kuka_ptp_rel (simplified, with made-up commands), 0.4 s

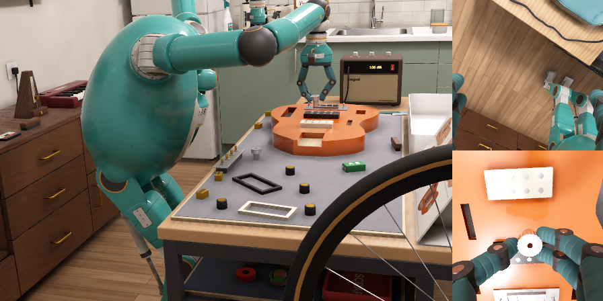R joints 105 58 -61 100 97 -101 -105, 497 -136 986, 0 0 -100, -99 14 0, 15, tips 0 -16 146, 12 17 147, -12 15 146. L joints 74 139 -48 122 -54 85 -57, 289 452 1056, 0 0 -100, 34 -94 0, 126, tips 0 75 145, 12 -74 147, -12 -74 147. Torso joints 421. Base. Camera 468 -1771 1324, -14 95 -29, 99 13 -4

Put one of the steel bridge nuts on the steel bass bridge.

R: PTP_REL {A1 6.66, A2 -18.12, A3 -3.48, A4 -21.44, A5 -3.34, A6 0.13, A7 -20.69}
R: GRIP(0.4)
L: PTP_REL {A1 0.16, A2 0.16, A3 0.21, A4 -0.08, A5 0.18, A6 0.19, A7 -0.04}
SET_torso({t1 -1.2})
